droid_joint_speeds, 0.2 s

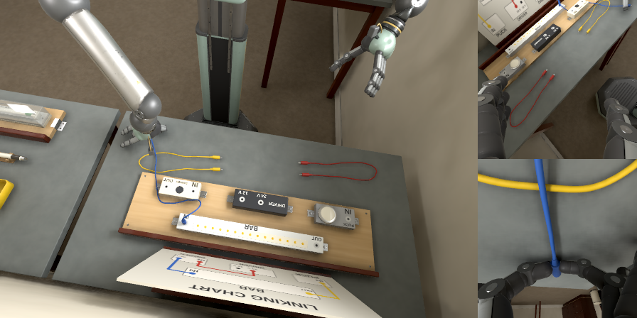R joints 87 8 -134 77 -67 20 -140, 451 -171 862, -33 -25 -91, 49 -87 7, 7, tips 0 -15 128, 23 101 131, 0 9 130, -23 89 140. L joints 51 138 -83 130 -16 31 137, 299 483 1147, 56 -39 -73, -73 -64 -23, 126, tips 0 76 145, 23 -74 147, 0 -74 147, -23 -74 147. Torso joints 862. Base. Camera 937 195 1722, -46 -2 -89, -16 99 6

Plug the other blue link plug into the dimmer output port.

[0.01, 0.01, 0.01, 0.02, -0.01, 0.00, 0.01, 1.00, 0.000, 0.000, 0.000, 0.000, 0.000, 0.000, 0.000, 0.000, 0.000, 0.000, -0.015, 0.009, 0.00, 0.00, 0.00, 0.00, 0.00, 0.00, 0.00, 0.00, 0.000, 0.000, 0.000, 0.000, 0.000, 0.000, 0.000, 0.000, 0.000, 0.000, 0.000, 0.000, 0.000, 0.000, 0.000, 0.00]
